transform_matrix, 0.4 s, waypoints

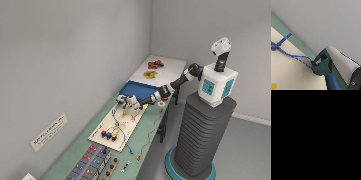R 511 -648 47, -4 -48 -88, 46 -79 41, 2, tips 15 35 124, 16 60 125, 7 45 64, -10 43 56, -22 42 51. Base. Camera 1120 593 1200, -44 -68 -58, -83 55 -1
matrix: 0.889 0.456 -0.038 0.511 0.384 -0.789 -0.480 -0.648 -0.249 0.412 -0.876 0.047; gripper: 0.002; thumb: 0.015 0.035 0.124; index: 0.016 0.060 0.125; middle: 0.007 0.045 0.064; ring: -0.010 0.043 0.056; little: -0.022 0.042 0.051
base: 0.000 0.000 0.000

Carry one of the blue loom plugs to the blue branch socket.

matrix: 0.913 0.399 -0.079 0.508 0.317 -0.820 -0.477 -0.652 -0.256 0.411 -0.875 0.046; gripper: 0.000; thumb: 0.015 0.050 0.119; index: 0.018 0.044 0.120; middle: 0.007 0.045 0.063
